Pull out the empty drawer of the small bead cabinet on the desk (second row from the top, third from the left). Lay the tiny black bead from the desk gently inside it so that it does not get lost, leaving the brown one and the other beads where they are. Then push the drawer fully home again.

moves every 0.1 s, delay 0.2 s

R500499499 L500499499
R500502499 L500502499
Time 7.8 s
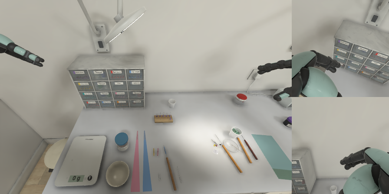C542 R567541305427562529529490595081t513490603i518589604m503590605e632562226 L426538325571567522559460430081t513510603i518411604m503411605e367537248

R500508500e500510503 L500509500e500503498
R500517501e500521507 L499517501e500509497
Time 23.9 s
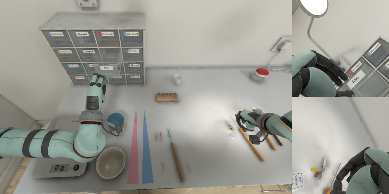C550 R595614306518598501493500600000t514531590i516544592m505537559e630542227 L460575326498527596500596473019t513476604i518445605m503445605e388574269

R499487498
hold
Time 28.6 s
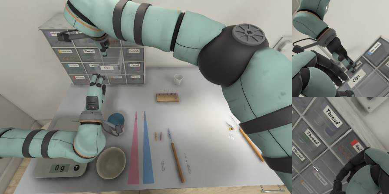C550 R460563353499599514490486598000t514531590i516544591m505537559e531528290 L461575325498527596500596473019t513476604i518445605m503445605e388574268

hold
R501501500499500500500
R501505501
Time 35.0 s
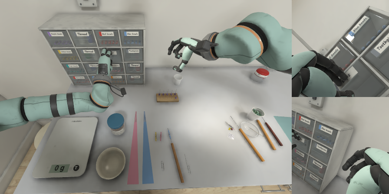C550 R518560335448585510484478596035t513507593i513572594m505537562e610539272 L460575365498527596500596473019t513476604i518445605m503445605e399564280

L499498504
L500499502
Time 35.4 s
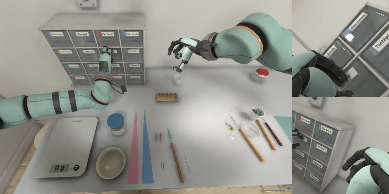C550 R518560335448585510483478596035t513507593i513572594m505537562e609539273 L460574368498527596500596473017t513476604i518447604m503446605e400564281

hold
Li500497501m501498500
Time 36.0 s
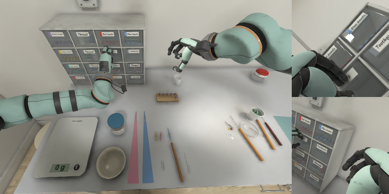C550 R518560336448585510483478596035t513507593i513572594m505537562e609539273 L460574368498527596500596473017t513476604i517447605m504445605e400565281

Li501495501
hold
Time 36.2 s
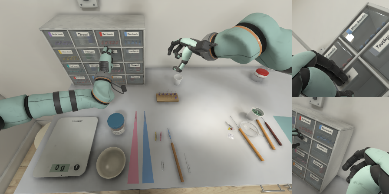C550 R518560336448585510483478596035t513507593i513572594m505537562e609539273 L460574368498527596500596473017t513476604i518447605m504445605e400565281

Li500494501m499498500
hold
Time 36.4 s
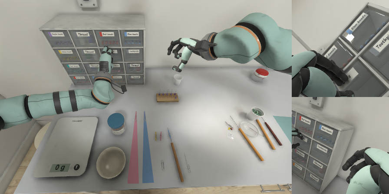C550 R518560336448585510483478596035t513507593i513572594m505537562e609539273 L460574368498527596500596473018t513476604i518447605m504445605e400565281

Li500494501
hold
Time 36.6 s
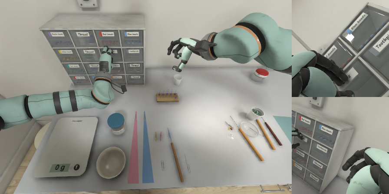C550 R518560336448585510483478596035t513507593i513572594m505537562e609539273 L460574368498527596500596473018t513476604i518447605m503445605e400565281

Li501493502m500499501
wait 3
Li501492501m500500501
hold
hold
Li501492501
hold
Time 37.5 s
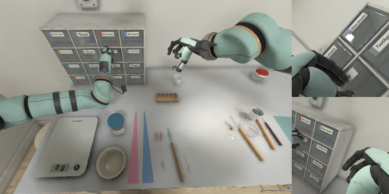C550 R518560336448585510483478596035t513507593i513572594m505537562e609539273 L460574368498527596500596473018t513476604i518446605m503446605e400565281

Li501491501m500498500
Li500492502
Li500492502
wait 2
Li501491502
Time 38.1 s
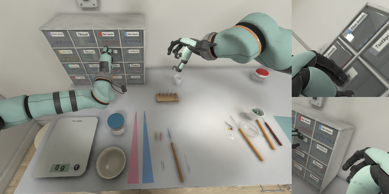C550 R518560336448585510483478596035t513507593i513572594m505537562e609539273 L460574368498527596500596473018t513476604i518446605m503445605e400565281

hold
Lm500499501
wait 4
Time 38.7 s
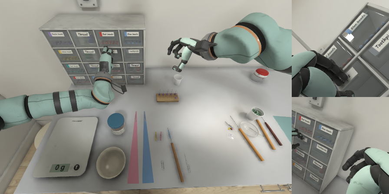C550 R518560336448585510483478596035t513507593i513572594m505537562e609539273 L460574368498527596500596473018t513476604i518446605m503445605e400565281

hold
Li500490502
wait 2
L499499498t500502500i501488502m500497500
L500498491t500507500i501482501m500491500
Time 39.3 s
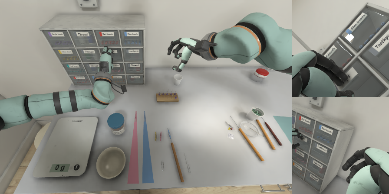C550 R518560336448585510483478596035t513507593i513572594m505537562e609539273 L460574368498527596500596473018t513476604i517446605m503445606e400565281

L500496480499499500500t500512501i500477499m500488500e493500496
L500494469i500490498e489500493
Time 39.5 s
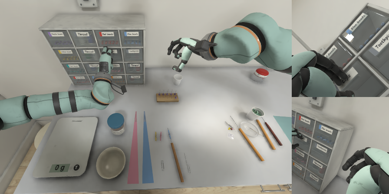C550 R518560336448585510483479596035t513507593i513572594m505537562e609539273 L460574366498527596500596473028t513479604i518435607m503441606e399565280

L501493463i499502499e488503491
L501493463500500499500t500503500i500508500e490505491
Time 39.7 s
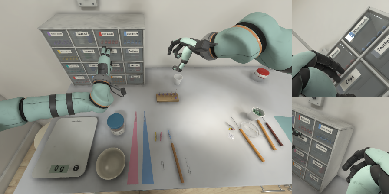C550 R518560335448585510483479596035t513507593i513572594m505537562e609539272 L460573360497528596500596472045t513486605i518424606m503434606e396564278

L501495471e493505493
L501497480i500503500e496504496
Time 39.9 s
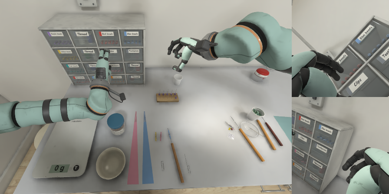C550 R518560336448585510483478596035t513507593i513572594m505537562e609539272 L460572352497528596501596472045t513488605i518429605m503432606e393565276

L500498489500499500500
hold
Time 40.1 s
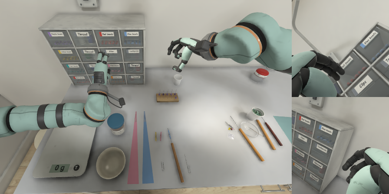C550 R518560336448585510483478596035t513507593i513572594m505537562e609539273 L460572348498528596501596472044t513489605i518432606m503432606e392566275

L500498498
hold
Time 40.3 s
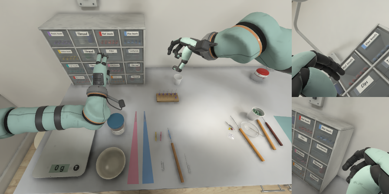C550 R518560336448585510483478596035t513507593i513572594m505537562e609539272 L460572347497529596501596471044t513489605i518432605m503432606e392566275

hold
hold
hold
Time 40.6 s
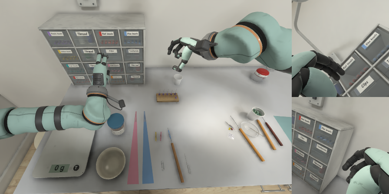C550 R518560336448585510483478596035t513507593i513572594m505537562e609539272 L460572346497529596501596471044t513489605i518432605m503432606e392566275

hold
hold
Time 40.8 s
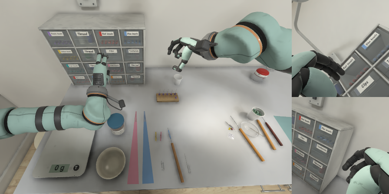C550 R518560336448585510483478596035t513507593i513572594m505537562e609539272 L460572347497529596501596471044t513489605i518432605m503432606e392566275

hold
hold
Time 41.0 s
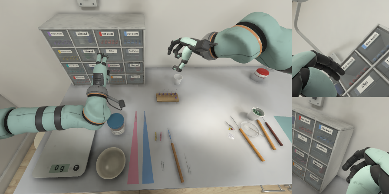C550 R518560336448585510483478596035t513507593i513572594m505537562e609539272 L460572346497529596501596471044t513489605i518432605m503432606e392566275

hold
hold
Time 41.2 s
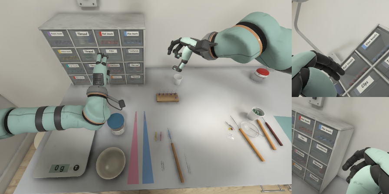C550 R518560336448585510483478596035t513507593i513572594m505537562e609539272 L460572346497529596501596471044t513489605i518432605m503432606e392566275

done
